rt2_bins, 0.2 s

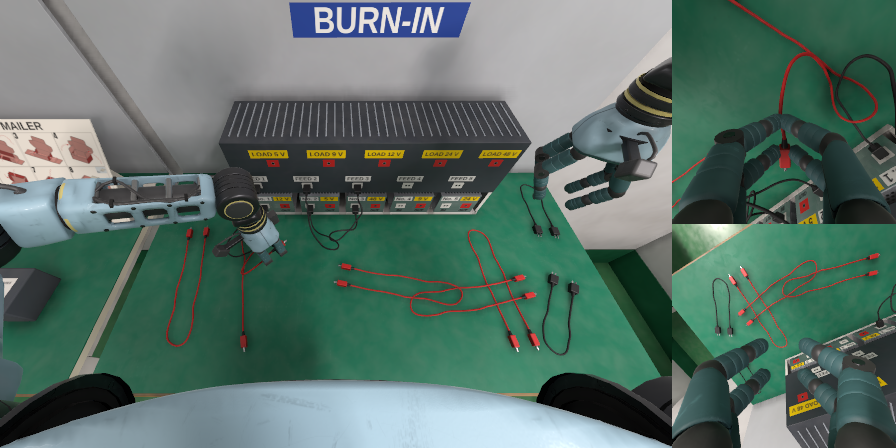R 389 -350 345, 1 0 -100, 42 91 0, 29, tips 18 -23 131, 19 23 131, -19 23 131, -19 -23 131. L 404 158 104, 4 -3 -100, 76 64 1, 0, tips 19 2 130, 19 -7 131, -19 -10 130, -19 12 130. Base. Head 0 57. Camera 124 -1 651, 55 0 -84, 0 -100 0

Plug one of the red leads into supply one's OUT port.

0 128 128 128 128 128 128 188 128 128 128 128 128 128 128 128 128 128 128 128 145 126 133 127 126 181 255 128 128 128 128 128 128 128 128 128 128 128 128 128 128 128 128 128
